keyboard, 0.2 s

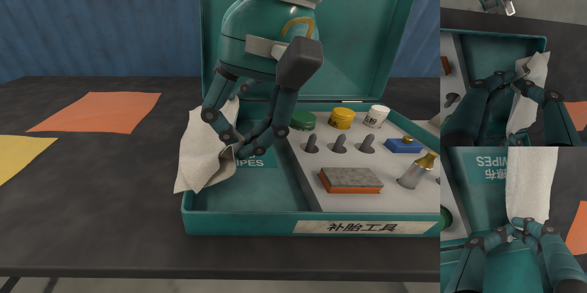R 28 140 368, -18 98 1, -98 -18 0, 0, tips 0 -6 142, 12 4 144, -12 3 145. L 25 142 192, -17 99 0, -99 -17 1, 0, tips 0 8 142, 12 -3 145, -12 -2 145. Base. Head -26 37. Camera 236, 0 61 80, 100 0 0

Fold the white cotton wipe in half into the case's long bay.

R> d9 f7 w1 j1 L> d9 f7 s1 j1
